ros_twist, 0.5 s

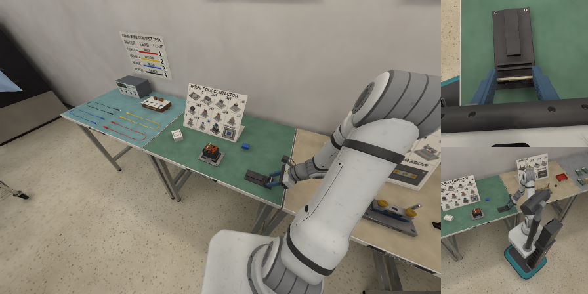R 433 -32 35, 17 57 -80, 96 -29 0, 51. Base. Head 9 46. Camera 3 162 687, 69 10 -72, 15 -99 0

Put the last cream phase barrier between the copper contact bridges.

twist: {linear: {x: 0.005, y: 0.014, z: 0.047}, angular: {x: -0.01, y: -0.04, z: 0.01}}
gripper: {position: 0.041}
cmd_vel: {linear: {x: 0.000, y: 0.000}, angular: {z: 0.000}}
head: {pan: 0.00, tilt: 0.00}
